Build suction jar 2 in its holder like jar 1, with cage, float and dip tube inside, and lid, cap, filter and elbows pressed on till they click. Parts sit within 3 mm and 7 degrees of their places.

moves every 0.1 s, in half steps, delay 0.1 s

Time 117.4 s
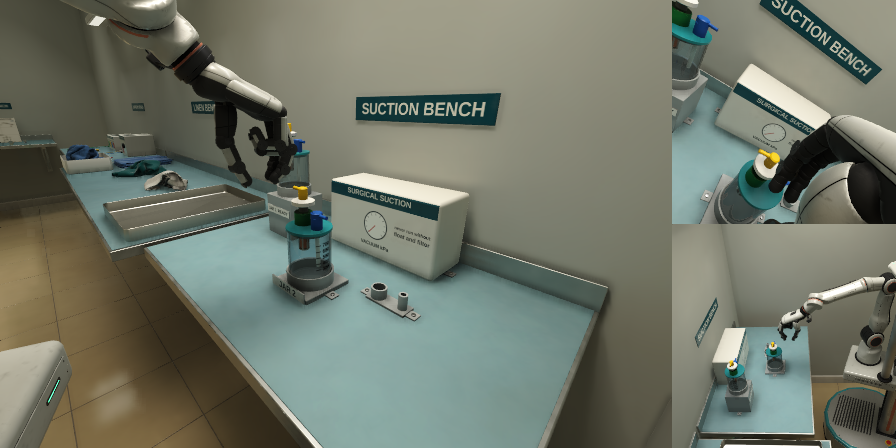C521 R463529396506600504583493555030t522541676i534592678m509592678r486557594l470555585e375452287

hold
hold
hold
hold
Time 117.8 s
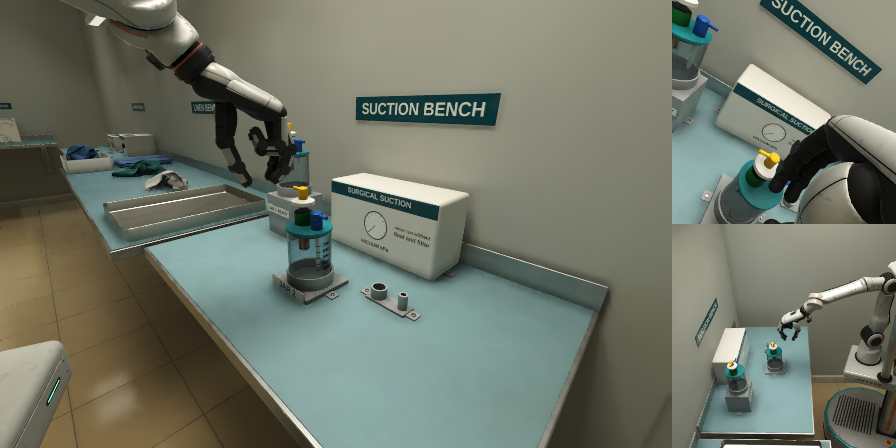C521 R463529396506600504583493555030t522541676i534592678m509592678r486557594l470555585e375452287

done
